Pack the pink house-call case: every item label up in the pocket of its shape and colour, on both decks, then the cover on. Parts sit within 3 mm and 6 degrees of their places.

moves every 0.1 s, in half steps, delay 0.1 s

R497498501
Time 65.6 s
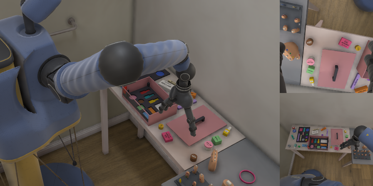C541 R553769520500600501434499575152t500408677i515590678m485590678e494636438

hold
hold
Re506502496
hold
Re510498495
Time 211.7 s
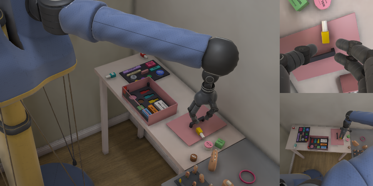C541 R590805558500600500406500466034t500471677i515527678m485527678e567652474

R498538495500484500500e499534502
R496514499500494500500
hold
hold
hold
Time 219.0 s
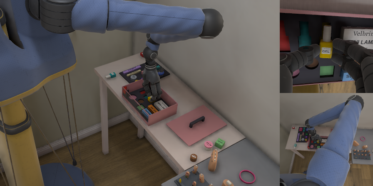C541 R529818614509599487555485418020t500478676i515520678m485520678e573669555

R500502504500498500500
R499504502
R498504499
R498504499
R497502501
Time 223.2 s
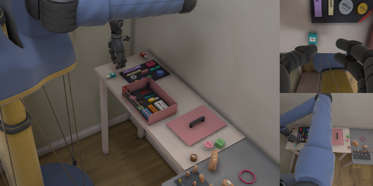C541 R475802665502600498554497416033t500471677i515527679m485526678e550670606

R470562525
R488552509
R497530501
R496512499502500501500
R498500499
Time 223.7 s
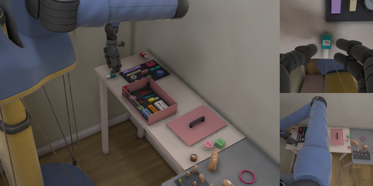C541 R471814669500600500553499415033t500471677i515527679m485526678e546680609

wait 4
R498498499
hold
R498498499
hold
hold
R499512502
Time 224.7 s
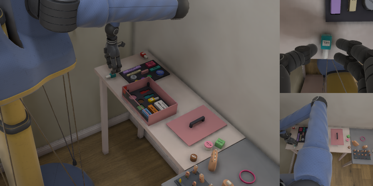C541 R471814669500600500553500415033t500471677i515527679m485526678e546680608

R501526503
R499530502
R498530499
R496526499
R498516499
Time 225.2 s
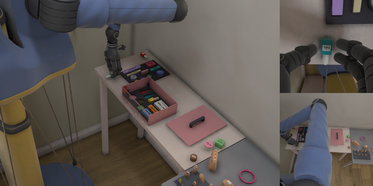C541 R472821669500600500553500415033t500471677i515527679m485526678e545685608

R498506499
hold
hold
hold
Rt500506500i500494500m500494500
hold
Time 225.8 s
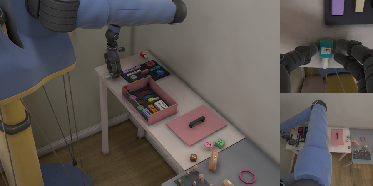C541 R472823669500600500553500415031t500473677i515526679m485525679e545686608

Rt500506500i500494500m500494500
Rt500506500i500494500m500494500
Rt500502499i500498499m500498499
Rt500505498i500496498m500496498
Rt500509496i500493497m500493497
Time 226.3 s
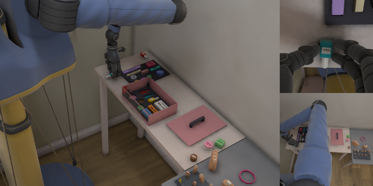C541 R472823669500600500553500415022t500477677i515521679m485521678e545686608

Rt500511496i500492497m500492497
R497488501500502500500
R497468501500504500500m500492497
R501444496500518500500
R507420492499542497500
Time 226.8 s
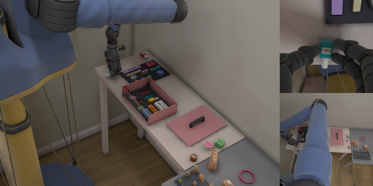C541 R472816669500600500547500412020t500478677i515521678m485520678e547682607

R516414485499562497500e528462476
R527422472498574499500e533468463
R541440464496578499500e534450466
R545460459497578497500e531450467
R548472456498578495500e535472451
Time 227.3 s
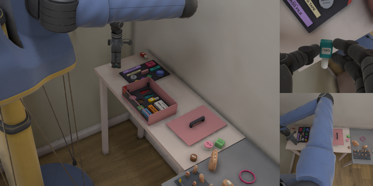C541 R482798660502600499481499402020t500478677i515521678m485520678e556670598

R549486454499578497500e532480448
R551492455499580497500e530466453
R548496456498578495500e525482456
R547498458498578495500e524506445
R546500457500578496500e525514437
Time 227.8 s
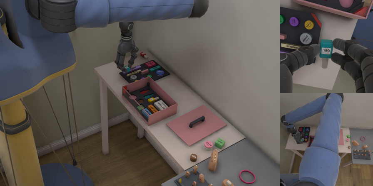C541 R496797648503600496419500442020t500478677i515521678m485520678e564666584

R546498457500578494500e525508437
R548498456500578494500e522502440
R546498455500576494500e519476454
R549498454500576494500e518476451
R551504455501578492500e520494439
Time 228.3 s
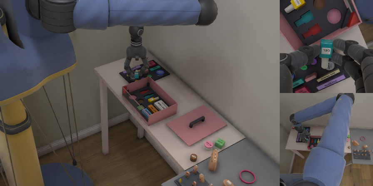C541 R510797636504600494401505514020t500478677i515521678m485520678e570663568

R552516451501578492500e516518433
R549534454500576494500e511534436
R542558462501574492500e507544447
R527568474501562492500e499552468
R511564487502544494500e495546483
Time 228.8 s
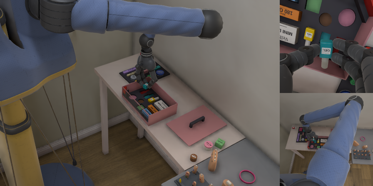C541 R523809624505599491434510574020t500478677i515521678m485520678e572673554

R501550496501526496500
R496534499
R497518501501502498500
hold
hold
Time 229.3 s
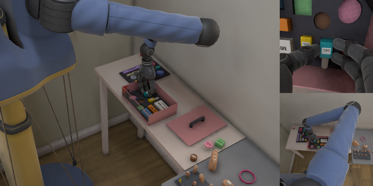C541 R524818624506599491444511582020t500478677i515521678m485520678e571679554

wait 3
R496496500
hold
R496496500
hold
hold
R496500500500498500500
R494504498
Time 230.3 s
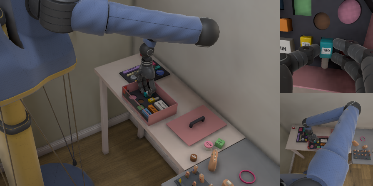C541 R523818624506599491443511582020t500478677i515521678m485520678e571679554

R496506499
R498506499
R497504501
R497504501
hold
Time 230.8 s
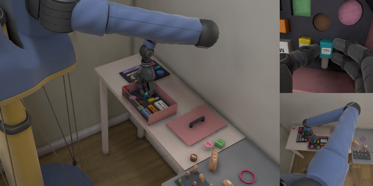C541 R523820624506599491443511581020t500478677i515521678m485520678e570680555

hold
R496500499t500508497i500495498m500494498
Rt500503499i500498499m500498499
Rt500499500i500501500m500501500
Rt500498500i500502500m500502500
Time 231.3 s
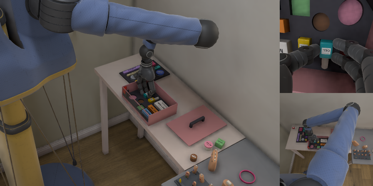C541 R523821624506599491443511581022t500477677i515521678m485521678e570680554

Rt500497500i500503500m500503500
hold
Rt500498500i500501500
hold
R497494501
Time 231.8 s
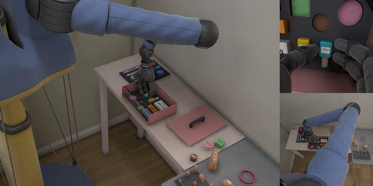C541 R523821624506599491443511581028t500474677i515524678m485524678e570680554

R497478501
R498460499m500501500
R498452499i500501500
R496454500
R497470501e505478498
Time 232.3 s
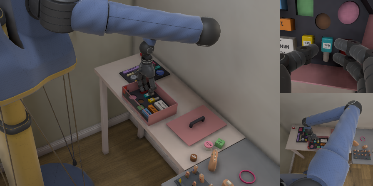C541 R523812624506599492443510581029t500473677i515525678m485525678e572675553

R497488501
hold
hold
hold
hold
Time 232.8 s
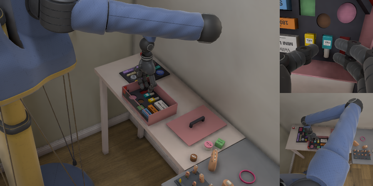C541 R523810624506599491443511581029t500473677i515525678m485525678e572674554

R497474501t500492500i500508500m500509500
R497450509t500483500i500517500m500517500
R497434537503498499500t500481500i500519500m500519500
R494432568503498499500e499452544
R492452602503500499500m500507500e487440587
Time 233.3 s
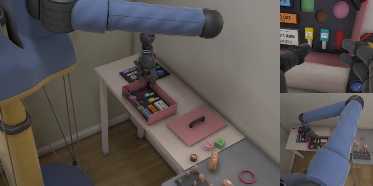C541 R523798632506600493442509581066t500455677i515543678m485543678e572665559

R493480623504498500500e475462602
R492494631504498500500e470494593
R494498626504498500500e466508586
R492496625506498500500e463510584
R492496627507498498500e462506580
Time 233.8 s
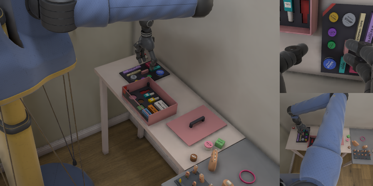C541 R522795664507600496441507581070t500453677i515545678m485546678e565661581

R492498625507498498500e458510580
R492498627507498498500e455510577
R493496629508498496500
R493500629508498496500
R493512623507498498500e439536573
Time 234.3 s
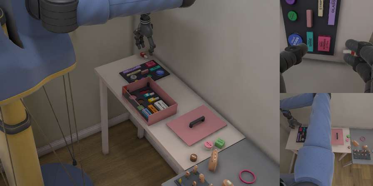C541 R520795703507600502440503580070t500453677i515545678m485546678e549664610

R494532615507498498500
R494560585
R497580554505498498500
R499572525
R500550504505500498500
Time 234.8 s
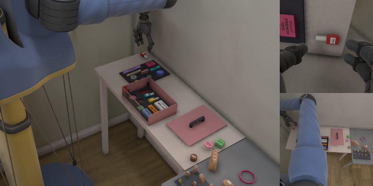C541 R519811724507600504438501579070t500453677i515545678m485546678e533677624

R497526497
R500506496
R498500499
hold
hold
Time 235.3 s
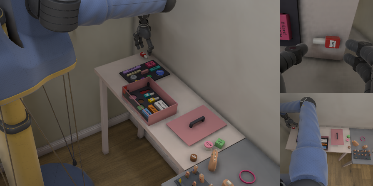C541 R519815724508599506439500579070t500453677i515545678m485546678e533680624

hold
R499498497
hold
hold
hold
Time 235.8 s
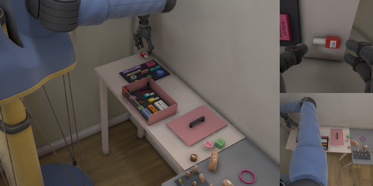C541 R519815724508599506439500579070t500453677i515545678m485546678e533680624

R498512499
R500526500
R498532499
R498528499500502500500
R498522499
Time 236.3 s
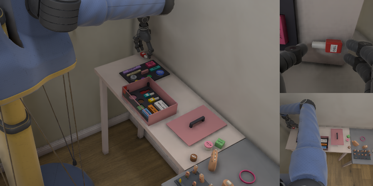C541 R519822724508600506439500579070t500453677i515545678m485546678e531685624

R498516499e486512510
hold
hold
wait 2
Rt500505500i500495500m500495500
hold
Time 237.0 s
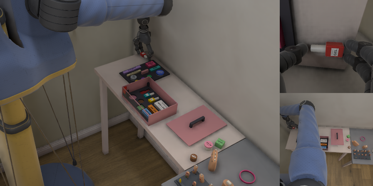C541 R519824724508600506439500579070t500453677i515545678m485546678e530686625

Rt500505500i500495500m500495500
Rt500505500i500495500m500495500
Rt500501500i500495500m500495500
Rt500502500i500499500m500499500
Rt500507498i500497499m500497499
Rt500511498i500494499m500494499
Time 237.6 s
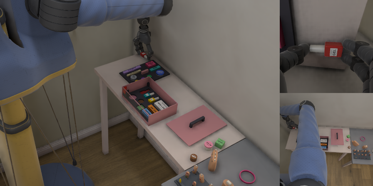C541 R519824724508600506439500579060t500458677i515540678m485540678e530686625

Rt500511498i500493499m500493499
Ri500491498m500491498
R496490499500494500500t500510498
R494476498498484499500i500491499
R490470492498466499500i500492499m500492499
R480476484497444501500
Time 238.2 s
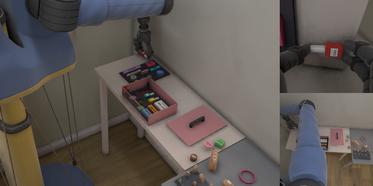C541 R519821724507600506432500573058t500459676i515540678m485540678e532682624

R474484478495430502500e510462502
R470492476495422502500e504462508
R470494476497420503500e504466506
R472496477499418504500e501464509
R474498478499418502500
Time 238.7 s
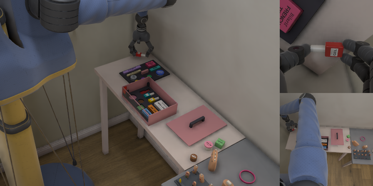C541 R512819717501600506401501511058t500459676i515540678m485540678e535670625

R474496478501418503500
R471498474501418503500e504486500
R471498474501420503500e507492494
R472506477503428503500e507506492
R478514484504442501500e506522489
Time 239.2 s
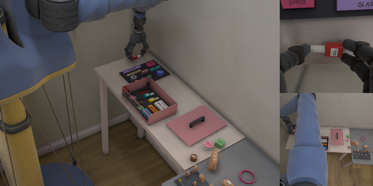C541 R505819711495600506422500438058t500459676i515540678m485540678e537665624

R485520488504458501500e499522497
R493522495501478503500e492518504
R498514499500492500500e495520502
Re498514499
hold
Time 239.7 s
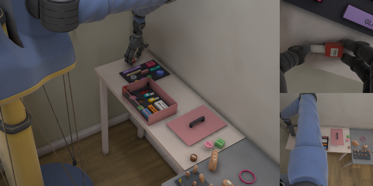C541 R503824709492600506441500419058t500459676i515540678m485540678e537668623

hold
hold
R496498500500500500500t500505499i500496499m500496499
Rt500499500i500499500m500499500
Rt500499500i500502500m500502500
R498496499t500498500i500503500m500503500
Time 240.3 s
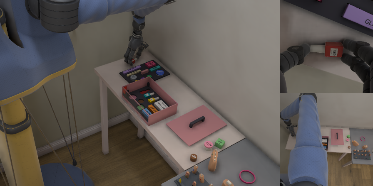C541 R502824709492600506441500419061t500457677i515541678m485541678e537668623

Rt500497500i500504500m500504500
Ri500503500
hold
hold
R497490501500502500500t500499500m500501500
R497476501500506500500
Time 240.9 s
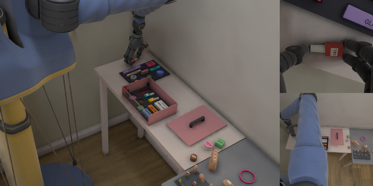C541 R502823709492599506441500419068t500454677i515544678m485544678e537668623

R498468499497524501500
R499474497495548502500
R498482499495564502500e510522484
R497484501494574504500e507528488
R497484501492578504500
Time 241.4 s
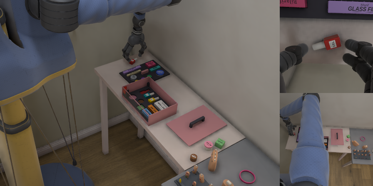C541 R503817709492600506410496456068t500454677i515544678m485545678e541670619

R496486499492580504500
R496486499492580504500
R496486499493578502500e504534484
R498486499495580502500e505528487
R496488499494580504500
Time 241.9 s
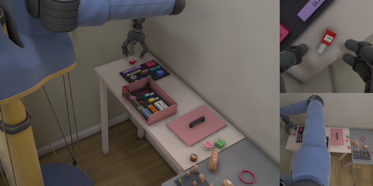C541 R502814708493600506405492532068t500454677i515544678m485545678e543679613

R496486499492580504500
R496486499493580502500
R494488498495580502500
R494488498495580502500e498526489
R493488495493580502500
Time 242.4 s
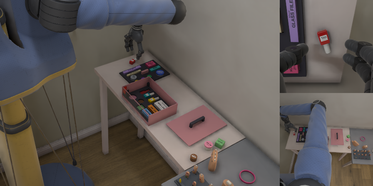C541 R502810708493600505456492589068t500454677i515544678m485545678e544687608

R494490493493578502500
R491498490495578502500
R492502493495580502500e496532488
R492508493495576502500e496514499
R493510495495572502500e496502505
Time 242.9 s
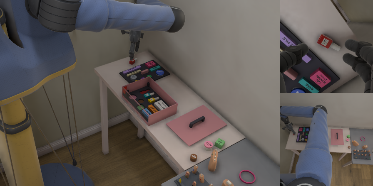C541 R501810706494600504529498596068t500454677i515544678m485545678e543694605

R494512498497558501500e495508502
R496514500498538499500e492518499
R498510499498520499500
hold
hold
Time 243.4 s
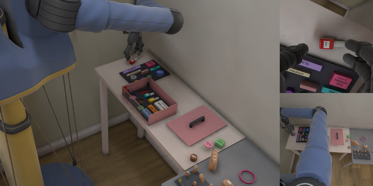C541 R500814706495600504559500581068t500454677i515544678m485545678e542697605

R498498499500500500500
hold
R496502500t500508500i500492500m500492500
R496510500500498500500t500512500i500488500m500488500
R497516501t500512500i500488500m500488500
R497518501500498500500t500503500i500498500m500498500
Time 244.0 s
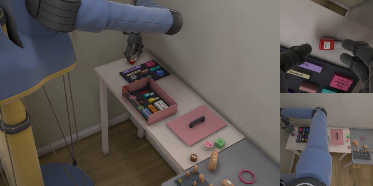C541 R500816706494600504558500581052t500462677i515536678m485536678e542698605

R497518501t500502500i500498500m500498500
R498516499500498500500t500503500i500498500m500498500
R496516499t500507498i500494499m500494499
R496518499t500502500i500499500m500499500
R496514500t500499500m500499500
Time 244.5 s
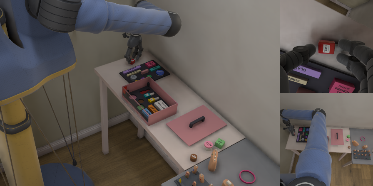C541 R500822706494600504557501582039t500470676i515530677m485531678e540701606

R497506501i500501501m500501501
hold
hold
hold
Rt500508501i500494500m500494500
